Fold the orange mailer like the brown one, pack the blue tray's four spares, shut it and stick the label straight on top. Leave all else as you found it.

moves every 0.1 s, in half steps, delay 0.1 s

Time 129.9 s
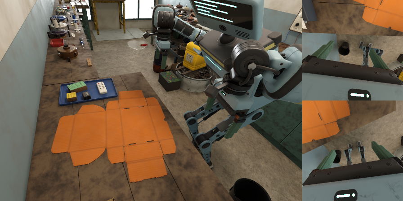C540 R519600447500600500479500598110e526558523 L560593335501600500479500598110e633555318

hold
R500494500e495510498 L500494500e503490503
R500478500e488520492 L502480499e508468508
R500462500e486518488 L503462501e509446511
R500450500501500502500e490506487 L501450502e508434514
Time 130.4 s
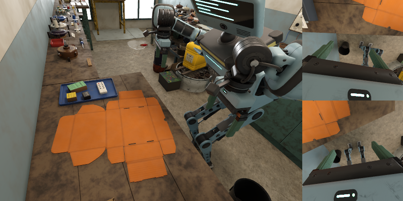C540 R519596447500600500479500598110e524561521 L560589335501600500479500598110e634548319

R500448500e496496484 L500446500e506434515
R500452500500500500500e498490486 L499450498e505440513
R500460500e498490490 L497458499e504446509
R500472500e499492492 L498472501e502452506
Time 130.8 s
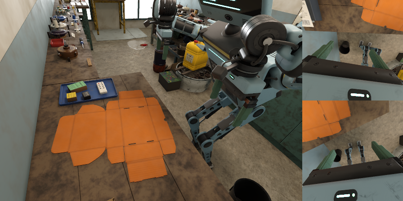C540 R519585447499600500479500598110e524559518 L560578335501600500479500598110e635535322

Re497504493 Le502470504
hold
R500504500
R500498500500500500500 L500498500
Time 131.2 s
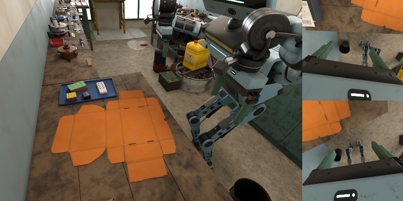C540 R519584447500600500479500598110e523560517 L560577335501600500479500598110e635531323

R500498500 L500498500
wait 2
R505502496498502496500
R510504492496504495500
R516506487494506492500e500502500
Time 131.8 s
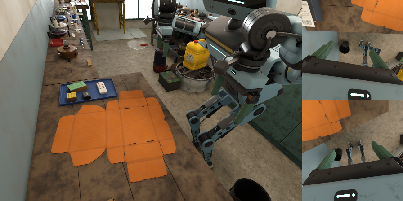C540 R520584446502600499481502598110e523561517 L560577335501600500479500598110e635531323

R522508484493510488500e500500506
R527510482491512484500e500502504
R534510477488514481500e501504502
R540508472488518477500e498508505
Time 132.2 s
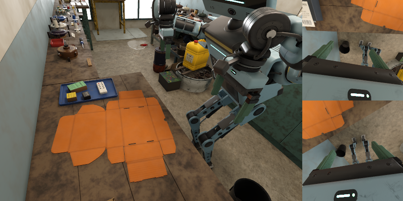C540 R525586442512599491490510599110e523561518 L560577335501600500479500598110e635531323

R544508471488522472500e498506505
R550506468489524468500e499504507
R555502466489528463500e499510507
R561496464491532458500e499510507
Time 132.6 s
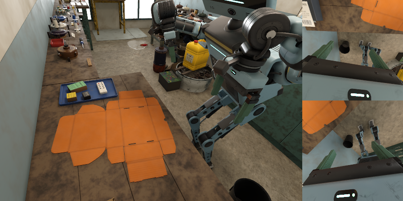C540 R536588435532593479511518598110e523563519 L560577335501600500479500598110e635531323

R563490465493536453500e499510507
R562484463497538447500e499512507
R562476461499540442500e499512507
R561470459504544438500e499514507
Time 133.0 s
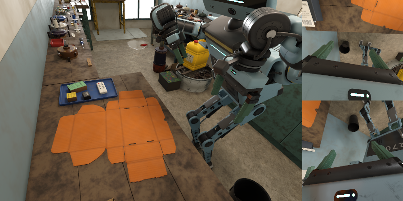C540 R550584427556575465544509589110e523565520 L560577335501600500479500598110e635531323

R555462460510546431500e499514507
R546454461516548424500e499512509
R535450459520548420500e499518513
R521446457524548414500e499514509
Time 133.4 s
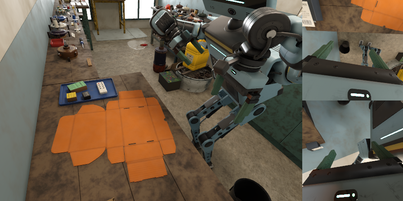C540 R560575418573543448567469568110e523567522 L560577335501600500479500598110e635531323

R505446455528548408500e499518509
R487444453531548404500e500512511
R467446453533546404500
R450448454532546406500
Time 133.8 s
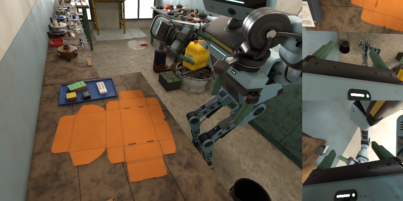C540 R558563408568507427543416532110e522570524 L560577335501600500479500598110e635531323

R435452458528546408500
R422456464525546409500e502502514
R411466470523544410500
R403480476522544413500
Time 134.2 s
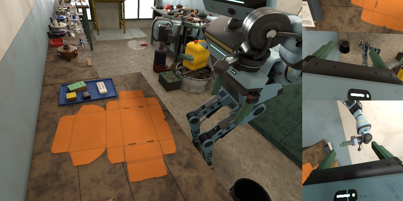C540 R542554400537486408484402508110e523571527 L560577335501600500479500598110e635531323

R401496485522542413500
R402510494523542415500
R406526503523542415500
R413544510523542415500
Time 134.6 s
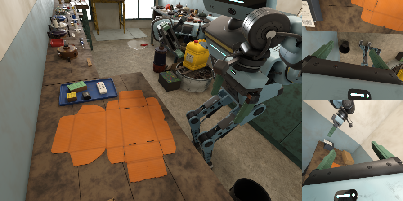C540 R523555398503489401435424506110e523571529 L560577335501600500479500598110e635531322

R423558519523540416500
R435568527524540418500
R448576535524540423500
R461582542525540425500
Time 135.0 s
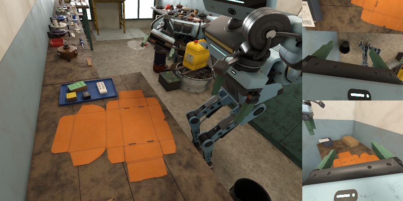C540 R508568403474514405406474522110e523570531 L560577335501600500479500598110e635531323

R475584549526540428500
R488582555528540432500
R499580559529538436500e501500508
R509576563529536440500e501504508
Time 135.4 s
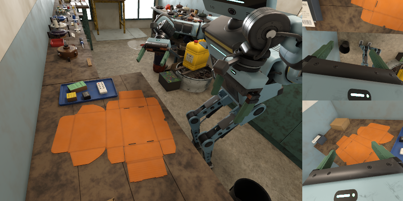C540 R503588415464553423417520552110e524570534 L560577335501600500479500598110e635531323

R519572566529534446500e501504508
R526564567529534451500
R532556567531532454500
R536546565530528459500
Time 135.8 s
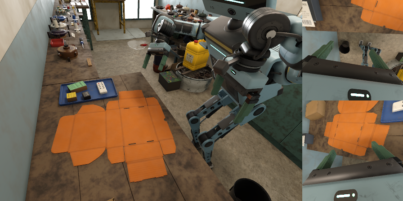C540 R509602430473579445444533576110e524570536 L560577335501600500479500598110e635531323

R537538562528526464500e501502502
R536532561528524469500
R536526559527520471500
R531520554526518474500
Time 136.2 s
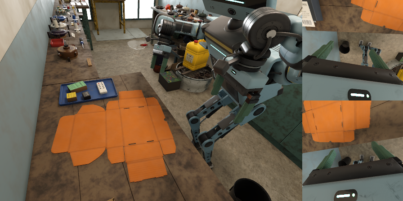C540 R517609443486593467466527590110e525570537 L560577335501600500479500598110e635531323

R529514549524516479500e500502500
R527510543521514483500
R524506537518512486500
R520504533515510489500
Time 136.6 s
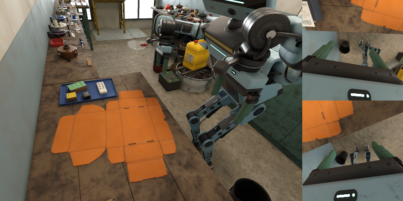C540 R522611452496598483480516597110e525570538 L560577335501600500479500598110e635531323

R517502525513506490500
R512502519510504492500
R507502512507504495500
hold
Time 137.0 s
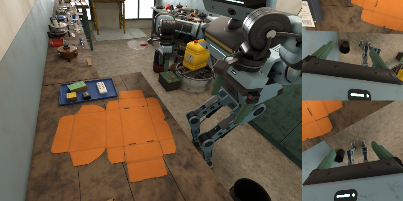C540 R525612457501599490484510598110e525570538 L560577335501600500479500598110e635531323

hold
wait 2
L501502497
L504502494501498502500
L508504488501496502500
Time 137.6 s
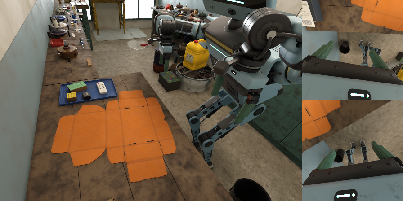C540 R525612457501600491485510598110e525569538 L560577335500600500478500598110e636532322

L513506484503494501500e516510496
L514508481503492501500e519512494
L517510480503490503500e525518492
L520516476506488504500e528526488
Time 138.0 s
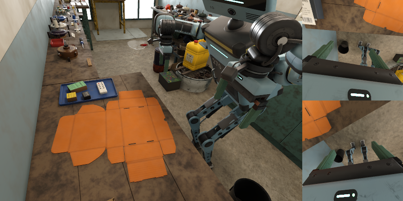C540 R525612457501600490485510598110e525569538 L563579331499600502473498596110e640535321

L520520476506488504500e528530488
L520524476508488503500e527534487
Re499506498 L519528479508490503500e527538487
L517532480508490503500e524544485
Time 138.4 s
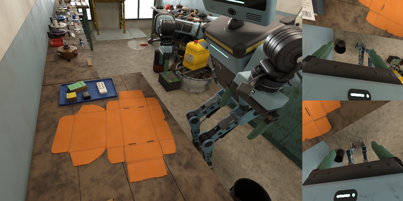C540 R525612457501600490485510598110e525570538 L567584326495600508465491593110e646543318

L515536485510490502500e520550485
L511540491512492502500e515556485
L506544498512494503500e512556486
L500546504512494503500e505558487
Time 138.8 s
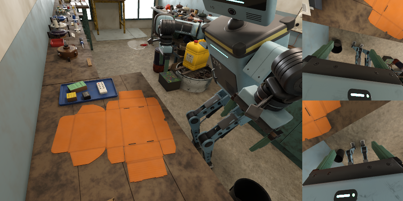C540 R525612457502600490485510598110e525570538 L570591324493599514460484590110e649551315

L494546511512496502500e495558487
L487548521513498501500e484562487
R500500500 L477548529513500501500e477562488
L470546537511502500500e467560490
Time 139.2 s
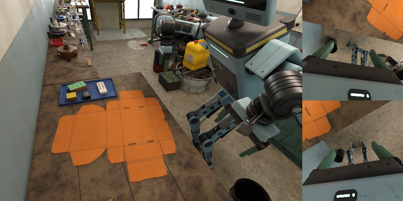C540 R525612457501600490485510598110e525570538 L567602328491596525458473587110e647567312

L465542545511504500500e459558489
L461536551508506499500e451552492
L459530556506508500500e442540496
L456524560504510498500e441534499
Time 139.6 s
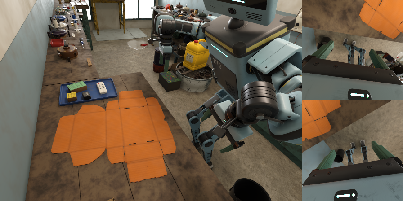C540 R525612457501600491485510598110e525570538 L559610338492595531461468587110e637578311

L458520561501510497500e435522501
L459514563497512499500e434512504
L463508561496512500500e438512507
L464504559494512500500e437502509
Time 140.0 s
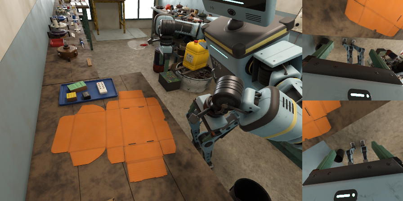C540 R525612457501600491485510598110e525570538 L550613352496595531469470590110e622582311

L467502555491512499500e439496510
L472498551489512500500e442490511
L474496546489512500500e446482512
L478496540487510501500e453480511
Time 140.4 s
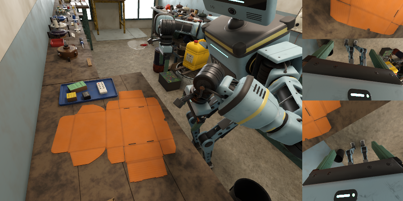C540 R525612457502600491485510598110e525570538 L544613362499597525476476594110e612581313

L481496536488508503500e454480515
L484496533490508502500e461480514
L486496528489506500500e468476511
L489496520489504500500e471478512
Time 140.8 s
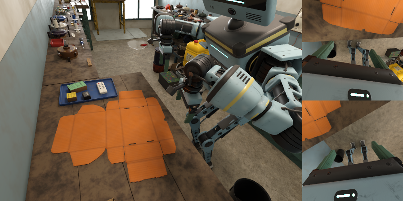C540 R525612457501600491485510598110e525570538 L540612370499599515482485597110e601575317

L492494516492504501500e480486509
L495496513494502502500e487492505
L497500508496502502500e491494504
L497498503e496494502
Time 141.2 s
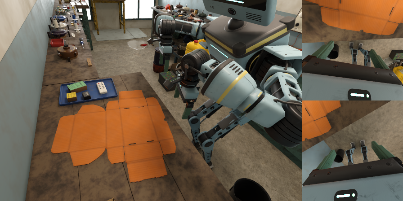C540 R525612457502600491485510598110e525570538 L539612372498599510485490598110e597573318

L498498501
hold
hold
hold
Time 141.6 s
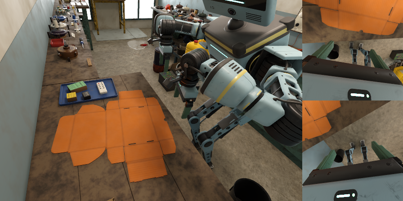C540 R525612457502600491485510598110e525570538 L538612373498599510485490598110e597573318

hold
B504505502
B511513506
B518521510
L497504493499500498500 B523527513
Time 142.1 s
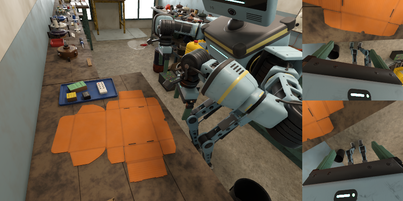C540 R523611450501600490483510598110e521570531 L537611366498600510483490598110e596573312

B526531515
L500500500500500500500 B527531515
B525529514
B521525512
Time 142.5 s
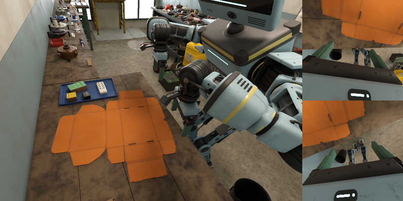C540 R515612429502600491479510597110e510570511 L533612346498600510479490597110e595573296

B516519509
B509511505
hold
hold
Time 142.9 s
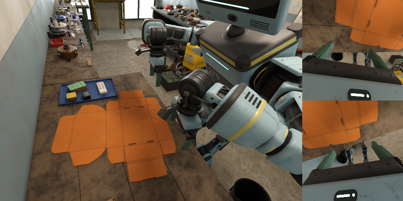C540 R512612420502600491477509597110e506570502 L532612337498600510477490597110e594573288

hold
hold
hold
hold
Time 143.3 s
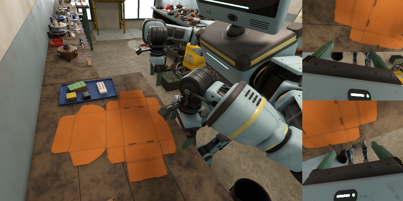C540 R512612421502600491477510597110e506570502 L532612338498600509477490597110e594573289

hold
R496540502500500500460 L498540505500500500460
R492580501500502500460 L493580509500502500460
R493598503500502500460 L492600512500502500460
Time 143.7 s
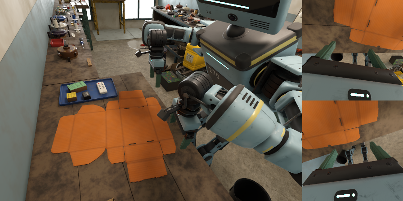C540 R512620421502600491478509597086e506575503 L532620339498600509478490597086e594576289

R493594503500502500464 L492596512500502500464
R493594503e505544507 L494596511e493534505
R493590503e505540507 L493592509e490530508
R494566502 L494568507
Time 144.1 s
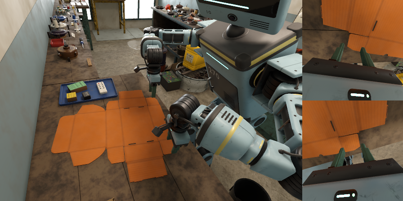C540 R510640422502600491479509597050e507585504 L530641341499600510479490597050e592584290

R498538501 L499538503
R500516500 L500516500
hold
R500502500
